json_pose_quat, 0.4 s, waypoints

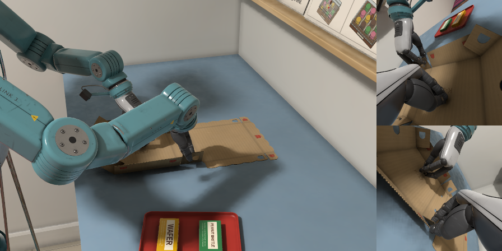R 561 -104 839, 27 -2 -96, 8 100 0, 1, tips 15 36 125, 22 53 126, 4 52 126. L 458 13 815, 0 -1 -100, -65 76 -1, 0, tips 13 -45 123, 21 -48 125, 4 -48 124. Base. Camera 291 -1071 1475, 24 84 -48, 96 -27 0
{"right": {"position": [0.561, -0.104, 0.839], "rotation": [0.139, 0.042, 0.989, -0.006], "gripper": 0.001, "thumb": [0.015, 0.036, 0.125], "index": [0.022, 0.053, 0.126], "middle": [0.004, 0.052, 0.126]}, "left": {"position": [0.458, 0.013, 0.815], "rotation": [0.001, 0.346, -0.938, 0.004], "gripper": 0.000, "thumb": [0.013, -0.045, 0.123], "index": [0.021, -0.048, 0.125], "middle": [0.004, -0.048, 0.124]}, "base": [0.000, 0.000, 0.000]}

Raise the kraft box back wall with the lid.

{"right": {"position": [0.561, -0.105, 0.839], "rotation": [0.138, 0.042, 0.989, -0.006], "gripper": 0.000, "thumb": [0.016, 0.048, 0.121], "index": [0.020, 0.046, 0.123], "middle": [0.004, 0.049, 0.124]}, "left": {"position": [0.457, 0.014, 0.810], "rotation": [0.003, 0.346, -0.938, -0.001], "thumb": [0.019, -0.071, 0.110], "index": [0.019, -0.030, 0.115], "middle": [0.005, -0.040, 0.119]}}
